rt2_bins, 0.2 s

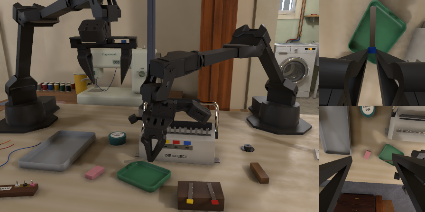R 342 -85 224, -3 -1 -100, 1 100 -1, 66. L 429 28 63, -1 -11 -99, -100 5 0, 11. Camera 955 60 349, -95 -3 -30, -3 100 -1

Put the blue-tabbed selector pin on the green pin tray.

0 128 128 128 128 128 128 0 126 128 112 126 129 127 251
